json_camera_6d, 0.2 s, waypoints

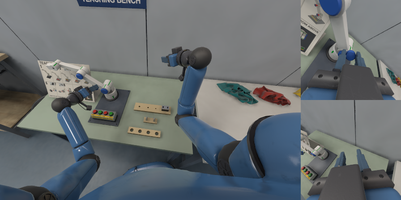R 90 -227 572, -39 -35 85, 88 -41 24, 36. L -372 -80 706, 28 -47 84, 83 -31 -46, 30. Base. Camera 1507, 0 -60 -80
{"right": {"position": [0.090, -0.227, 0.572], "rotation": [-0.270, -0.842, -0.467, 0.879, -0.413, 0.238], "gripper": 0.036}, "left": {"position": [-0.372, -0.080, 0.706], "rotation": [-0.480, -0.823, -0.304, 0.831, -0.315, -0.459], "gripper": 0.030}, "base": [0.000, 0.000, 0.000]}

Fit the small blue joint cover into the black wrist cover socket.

{"right": {"position": [0.090, -0.227, 0.572], "rotation": [-0.270, -0.842, -0.467, 0.879, -0.413, 0.237], "gripper": 0.036}, "left": {"position": [-0.423, -0.092, 0.695], "rotation": [-0.574, -0.737, -0.358, 0.783, -0.366, -0.502], "gripper": 0.000}, "base": [0.000, 0.000, 0.000]}
